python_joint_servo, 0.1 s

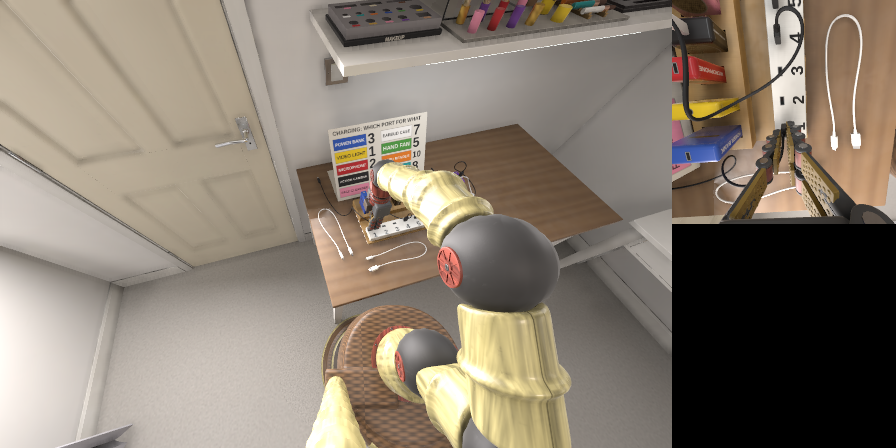R joints -7 -27 79 76 -1 51 -98, 481 53 71, 0 -1 -100, -96 -26 1, 8. Torso joints 122. Base. Camera 42 192 817, 51 0 -86, 1 -100 0
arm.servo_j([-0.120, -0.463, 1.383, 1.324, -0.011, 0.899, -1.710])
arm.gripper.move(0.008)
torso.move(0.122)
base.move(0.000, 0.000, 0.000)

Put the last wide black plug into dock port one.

arm.servo_j([-0.121, -0.463, 1.384, 1.324, -0.013, 0.898, -1.707])
arm.gripper.move(0.027)
